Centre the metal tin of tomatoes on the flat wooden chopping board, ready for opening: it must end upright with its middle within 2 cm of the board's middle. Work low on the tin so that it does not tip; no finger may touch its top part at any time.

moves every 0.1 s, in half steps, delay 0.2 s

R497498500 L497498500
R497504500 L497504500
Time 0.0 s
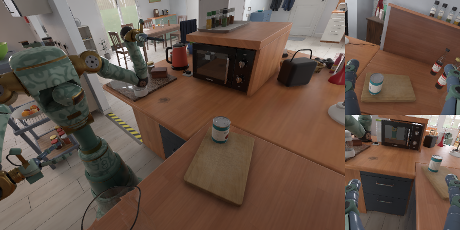C536 R411577327562507578578482439083t500451596i500549597e333596325 L477531422576507435438478425083t500550596i500451597e443589462

R497516500e506520502 L497516500e495514509
R499530502e507540504 L496530502e494528516
R499544502e507550504 L499544502e494542513
R499554502e505552507 L499552502e490552505
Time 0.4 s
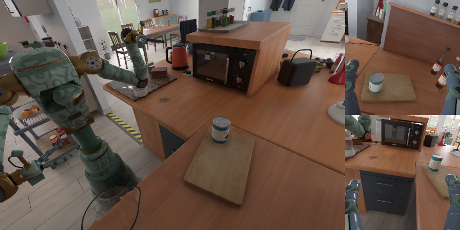C536 R411580327563507578577482439083t500451596i500549597e334597325 L477533422576507435438478425083t500550596i500451597e442591463

R497548500e505550504 L497548500e493548505
R496542502e504548501 L496542502e498542506
R496542502e504546501 L496540502e499540504
R497542500e504544501 L497540500e500540503
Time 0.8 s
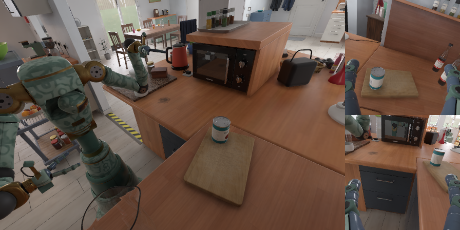C536 R411590327562507578578482439083t500450596i500549597e335608326 L477544422576507435438478425083t500550596i500451597e441601465

R497538500e506544500 L497540500e500540503
R499538502e504544498 L496540502e502540504
R499532502e505544497 L496532502e506532508
R496518502e505532497 L496516502e509516508
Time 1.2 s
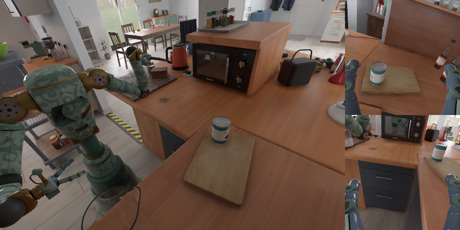C536 R411600327562507578578482439083t500450596i500549597e335618326 L477553422576507435438478425083t500550596i500451597e440610465

R496504502 Le505504504
hold
hold
hold
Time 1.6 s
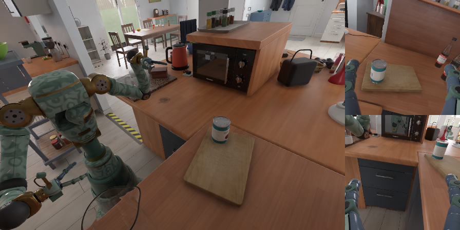C536 R411603327562507578577482439083t500450596i500549597e336625326 L477556422576507435438478425083t500550596i500451597e442614467

hold
L511516496503500500500
L526534491504500501500
L540552487507500504500
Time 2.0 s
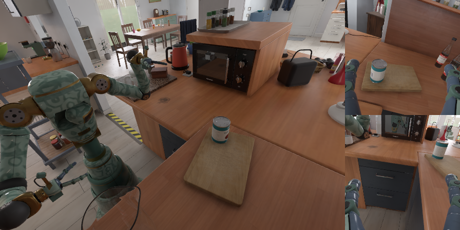C536 R411603327562507578578482439083t500450596i500549597e336624326 L477557422576507435438478425083t500550596i500451597e441614467

L548562483510500503500
L555572481513500503500
L558576478516500503500
L559578477516500503500
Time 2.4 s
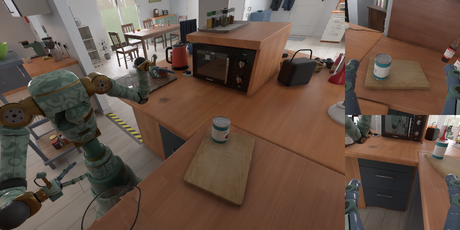C536 R411603327562507578578482439083t500450596i500549597e336624326 L487568419576512436438482424083t500550596i500451597e437620465

L561580478516498503500
L561580478517498501500
L559582477516500500500
L555582476513500500500
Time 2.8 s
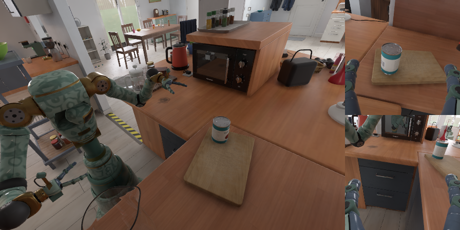C536 R411603327562507578578482439083t500450596i500549597e336624326 L498583414576521438439488422083t500550596i500451597e433624463

L552584476511500499500
L549586476511500499500
L546588476508500499500e505514470
L542586475504500498500
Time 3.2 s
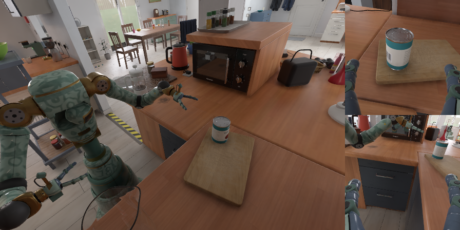C536 R411603327562507578578482439083t500450596i500549597e336624326 L512604408576528441439497421083t500550596i500451597e433625461

L536582473501500498500
L533574473
L533564473
L535546474
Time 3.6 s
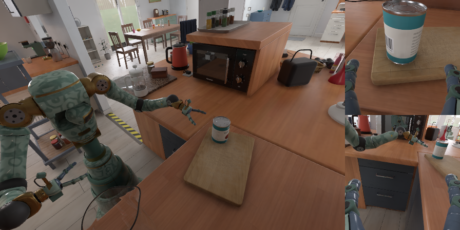C536 R411603327562507578578482439083t500450596i500549597e336625326 L520620403576529442439500421083t500550596i500451597e434628455

L535528474
L529514478
L524504481
L512500489
